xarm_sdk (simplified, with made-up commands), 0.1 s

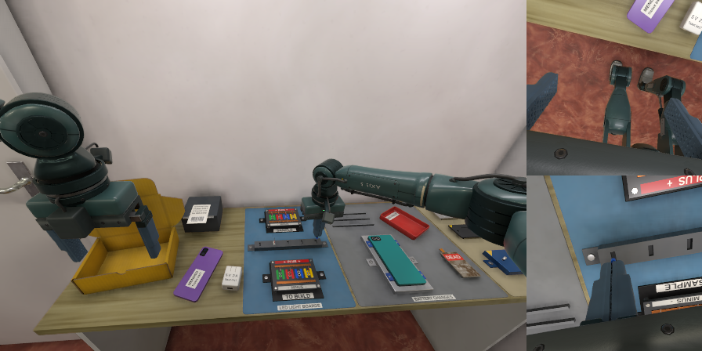R 555 -197 63, 0 -1 -100, -5 100 -1, 0. L 352 222 258, 0 0 -100, 0 -100 0, 110. Base. Camera 119 -5 536, 85 -5 -52, -6 -100 0
right.set_servo_cartesian([554.7, -196.6, 63.2, -179.5, -0.1, -177.2])
right.set_gripper_position(0)
left.set_servo_cartesian([352.3, 222.2, 258.1, 180.0, 0.0, 0.0])
left.set_gripper_position(850)
base.move(0.0, 0.0, 0.0)

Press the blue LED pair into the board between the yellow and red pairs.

right.set_servo_cartesian([547.0, -191.2, 77.2, -179.5, -0.1, -163.7])
base.move(-0.1, -0.1, 0.0)
